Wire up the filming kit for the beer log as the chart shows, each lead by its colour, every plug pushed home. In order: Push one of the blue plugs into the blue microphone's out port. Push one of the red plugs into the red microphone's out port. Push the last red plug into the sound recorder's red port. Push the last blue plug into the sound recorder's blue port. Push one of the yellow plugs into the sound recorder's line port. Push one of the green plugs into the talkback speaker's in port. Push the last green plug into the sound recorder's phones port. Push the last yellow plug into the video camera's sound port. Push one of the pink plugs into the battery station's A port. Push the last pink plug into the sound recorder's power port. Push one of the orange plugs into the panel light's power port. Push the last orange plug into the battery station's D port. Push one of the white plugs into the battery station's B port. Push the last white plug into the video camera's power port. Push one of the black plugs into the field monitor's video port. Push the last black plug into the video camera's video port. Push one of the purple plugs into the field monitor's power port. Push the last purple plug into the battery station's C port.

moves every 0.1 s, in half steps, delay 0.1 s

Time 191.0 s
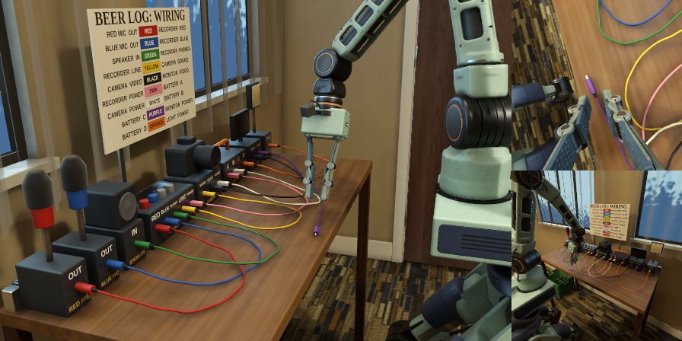C517 R534596519487594469407499537022e601468522

R503502483
hold
hold
hold
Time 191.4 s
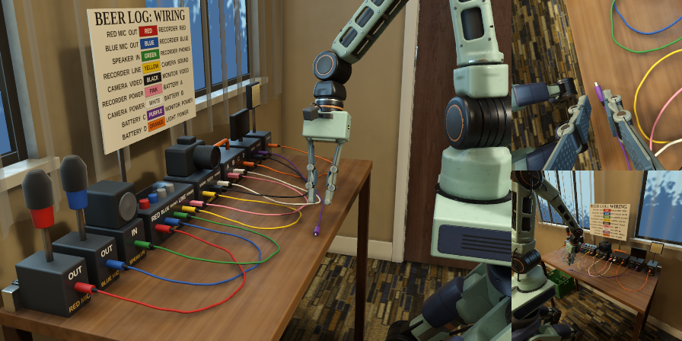C517 R534597515489594467406500533022e600468522

R496514495500494500500
R492532493500488500500
R489550490500486500500
R490558489500486500500
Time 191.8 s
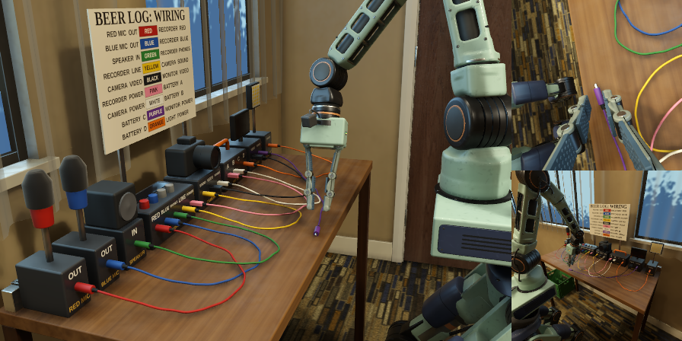C517 R533602514491594466404500527022e598470528

R494550492502490499500
R496538497
R500520500
hold
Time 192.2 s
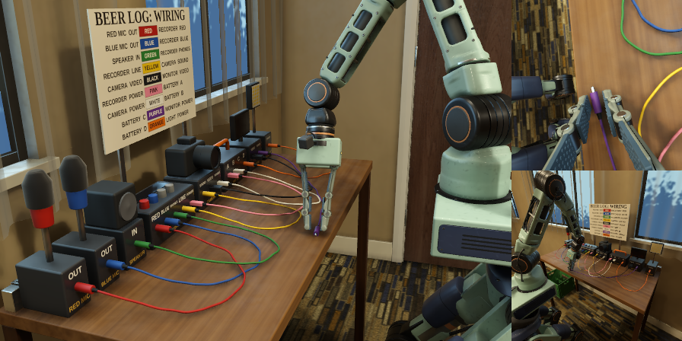C517 R532612513493594466402501521022e589476539

hold
hold
hold
R500500500500500500478
hold
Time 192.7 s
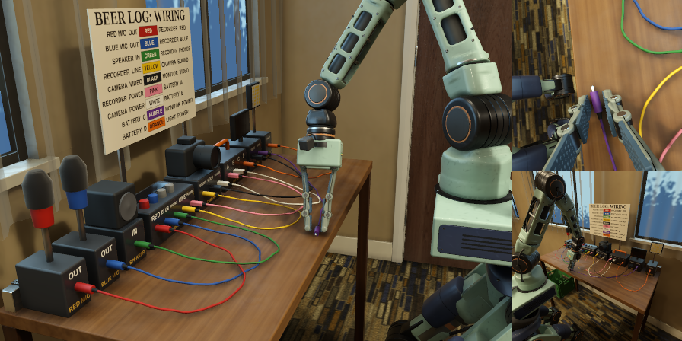C517 R532612513493594466402500521022e589476539

hold
hold
hold
hold
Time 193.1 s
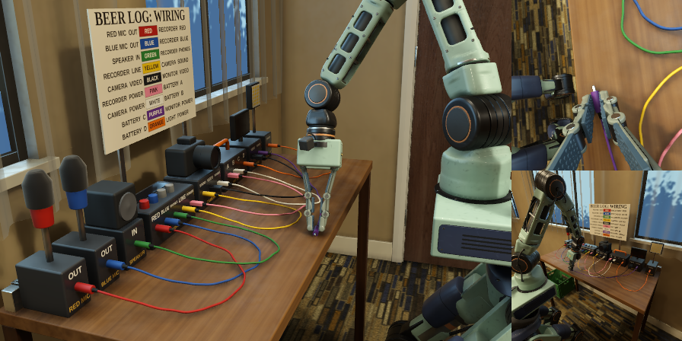C517 R532612513493594466402500521011e589476539

hold
hold
R492490502500504500500
R481480507500510500500
R469466515500518500500
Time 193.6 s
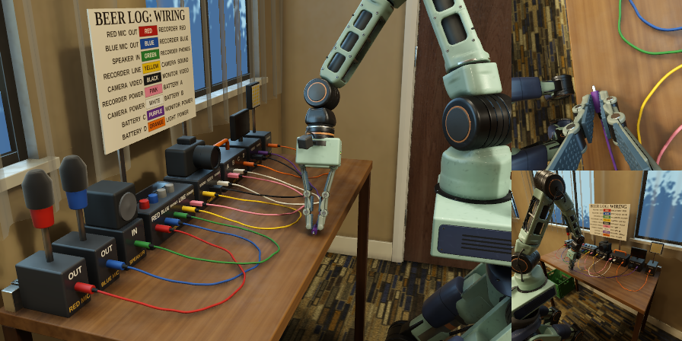C517 R531610513492594467403500524011e589476538

R456456523498526501500
R440450537498536501500
R428450554500548500500
R424458567500556500500
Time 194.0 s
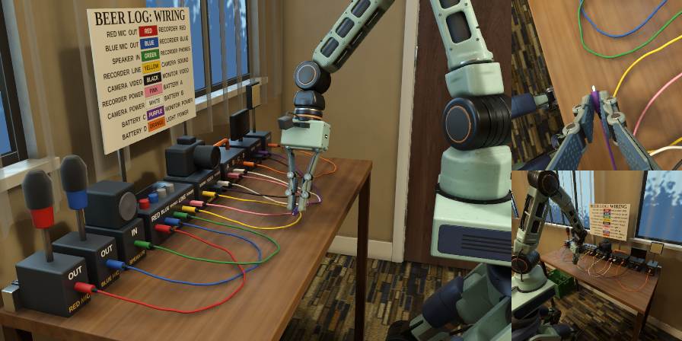C517 R520601520484594469411500546011e591473534

R422470579500560500500
R425482589500562500500
R428488594500564500500
R436492595503562501500
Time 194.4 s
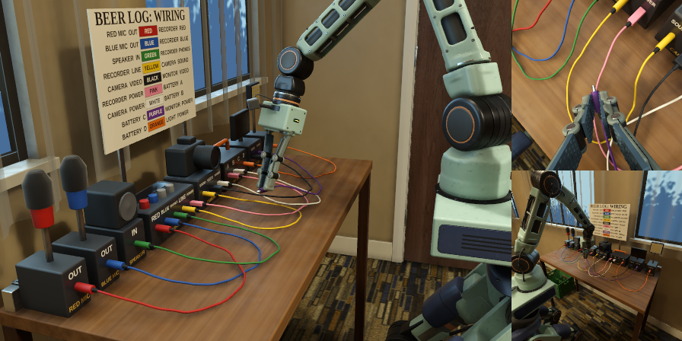C517 R503594538473594479441501581011e588474533

R451498597503558501500
R470500605503558501500
R489506616502556499500
R509510622502552499500
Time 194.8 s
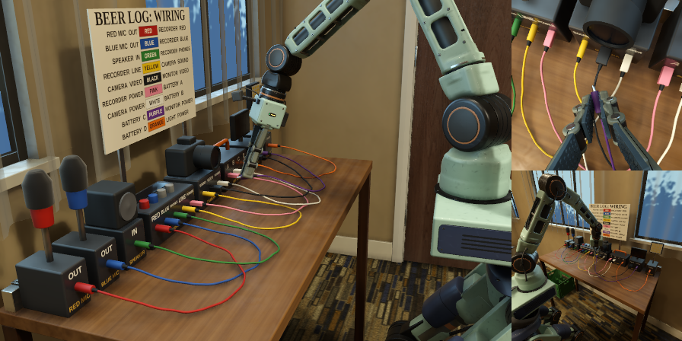C517 R493593560467594493482501598011e581477535

R522514625503550501500
R522518620503548501500
R516522608502542499500
R506522586502534499500
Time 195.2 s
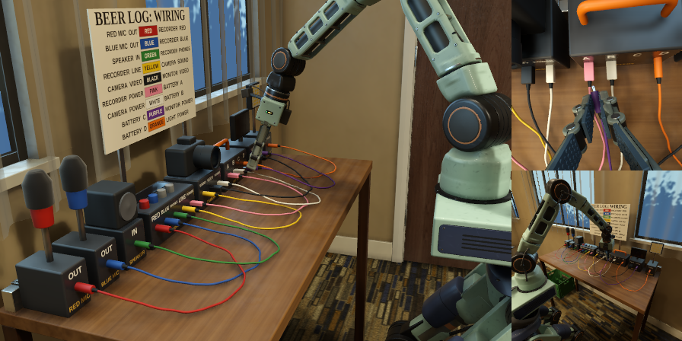C517 R497597586466594506519501598011e578480540

R496518562502526499500
R490514536503516501500
R487512519503508501500
hold
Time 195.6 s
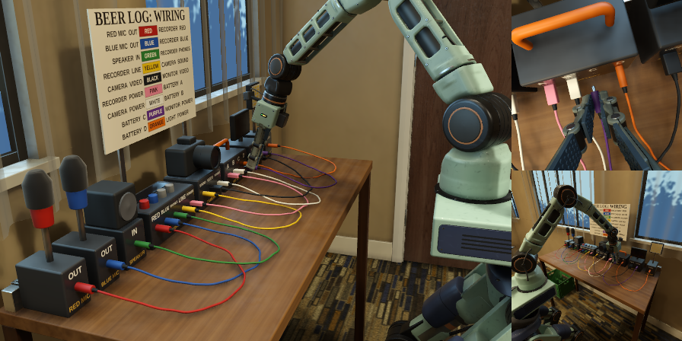C517 R496601598468594512535500594011e573485544

R498502501500502500500
hold
R499500498
hold
R497500504
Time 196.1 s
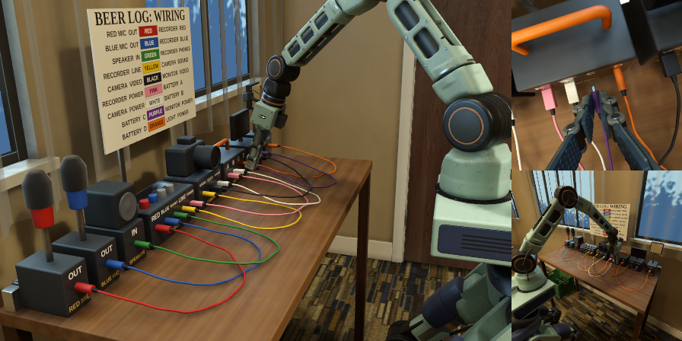C517 R495601599468594513537500593011e572486544

R494500507
R494502510
R491502509
R490500507
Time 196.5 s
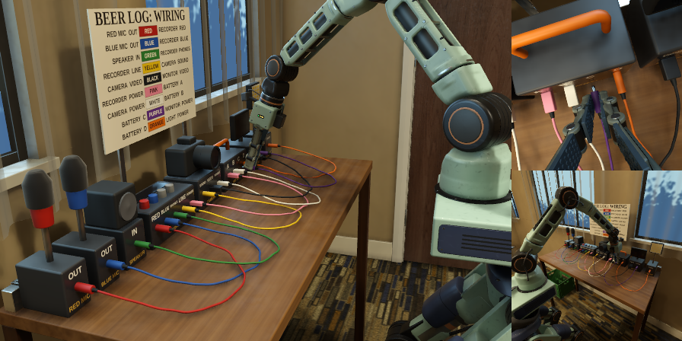C517 R494601600468594513537500593011e571487545

R490500502
R490500502
R489500505
R487500506
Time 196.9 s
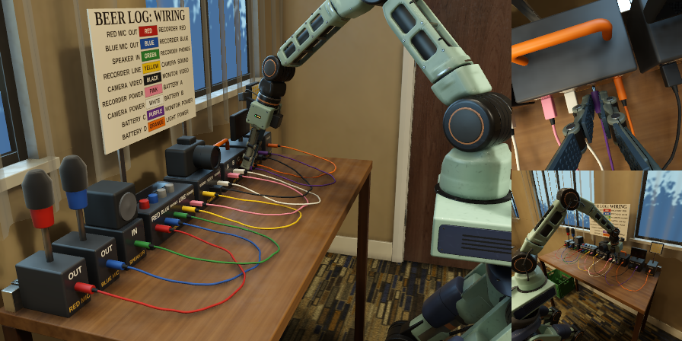C517 R492601601468594513537500593011e570488546

R487500504
R483500506
R481500507
R477498509
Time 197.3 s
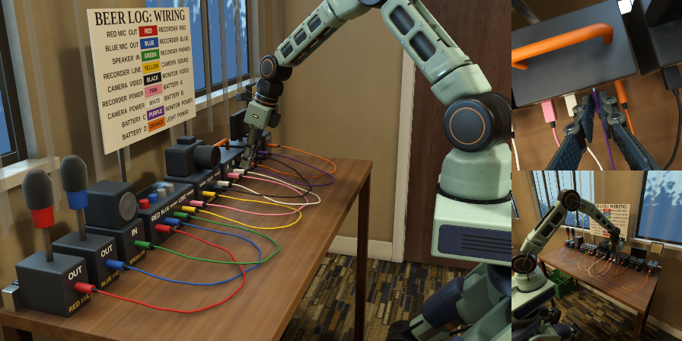C517 R491601602469594512537500593011e568489546

R476498509
R475498508
R473498508
R498502501501500502500
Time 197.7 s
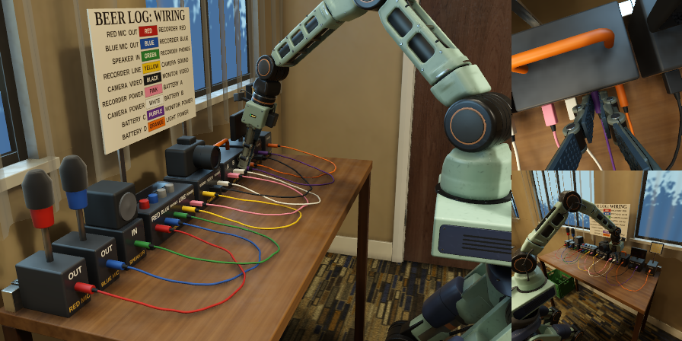C517 R490601602471595511537500593011e567491547

R498500501502500504500
R498500501502500504500
hold
hold
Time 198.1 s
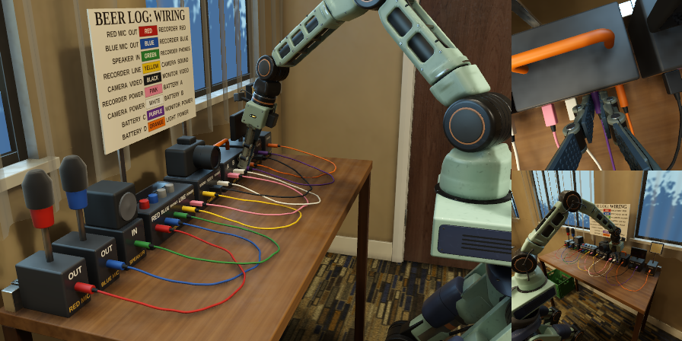C517 R490601602470595512537500593011e567490546

hold
R497498499502500504511
hold
hold
hold
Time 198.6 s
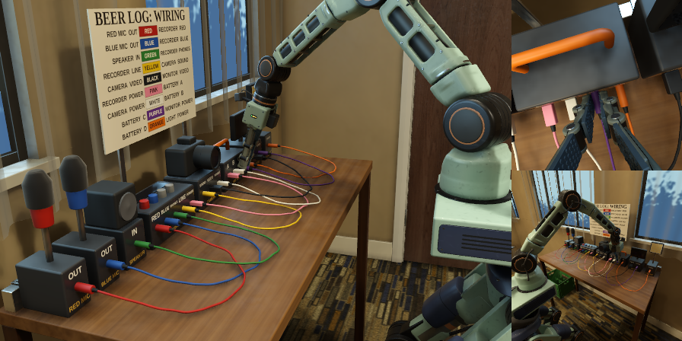C517 R490601602469594513537500593011e568490546

hold
hold
hold
hold
R504490498
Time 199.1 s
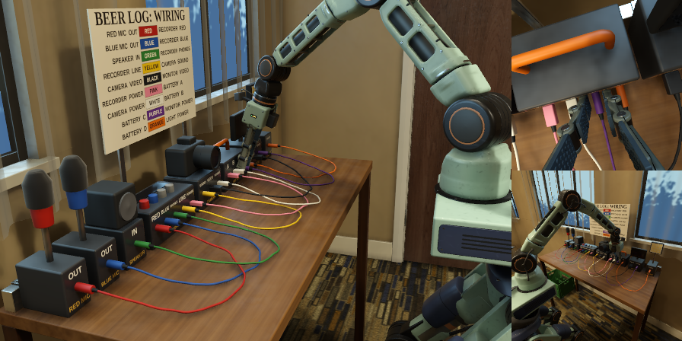C517 R490601602468594513536500593022e568489546

R511480495
R526464485
R539450475501500502538
R551438463
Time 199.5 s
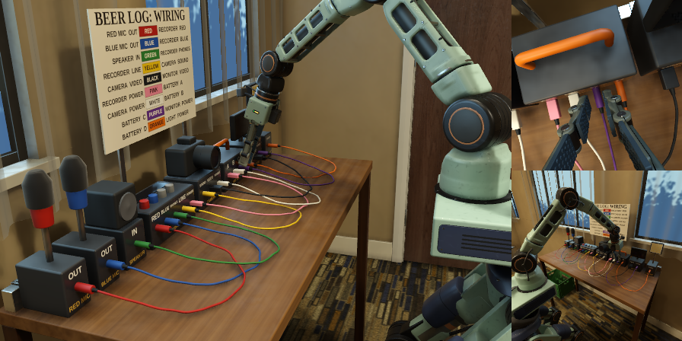C517 R492597601468594513536500593022e571486544

R559438447
R564444434
R567448426
R568452423497498499500
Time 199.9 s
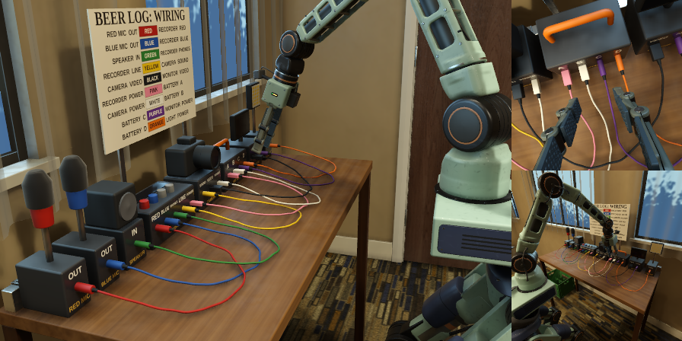C517 R505584590467593514537499593060e584474531

R566456424
R559460432
R548466444
R534478459
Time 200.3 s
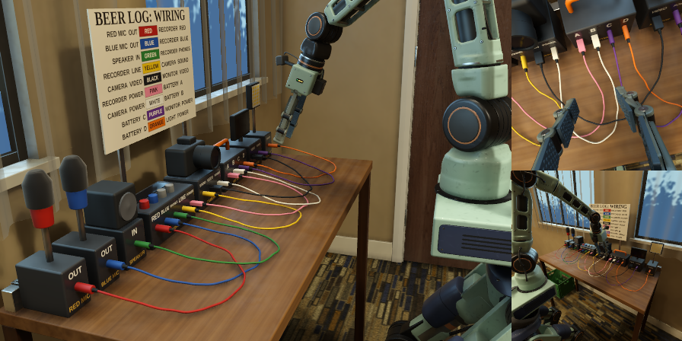C517 R519574574467593513536499593060e598466513

R520488477499498498500
R507496492
hold
R500500500
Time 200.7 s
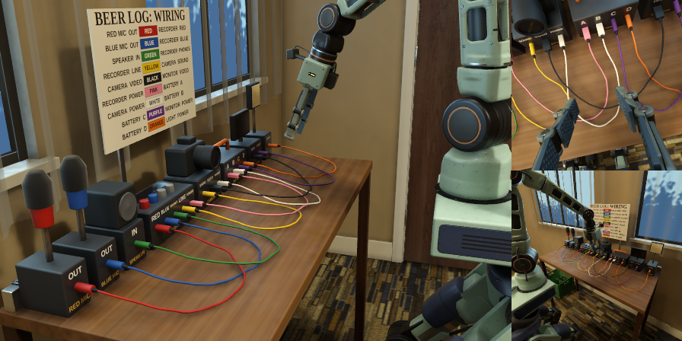C517 R524571568467593513535499594060e603465505

hold
hold
hold
hold
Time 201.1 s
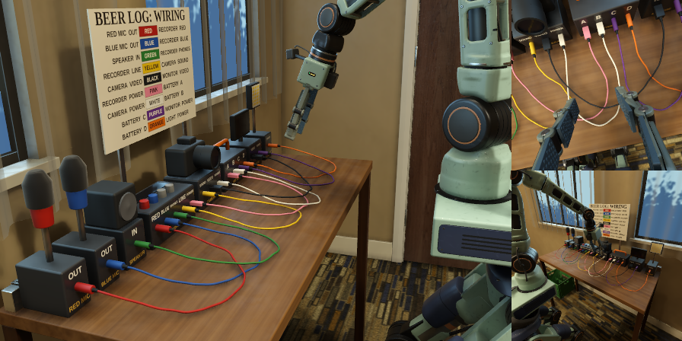C517 R524571568467594513535499594060e603465506

hold
hold
hold
hold
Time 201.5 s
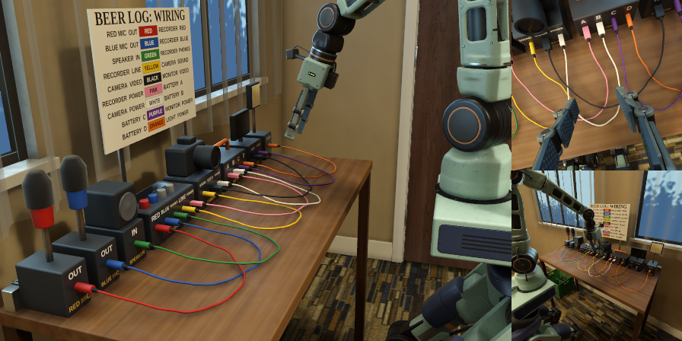C517 R524571568467594513535499594060e603465506

done
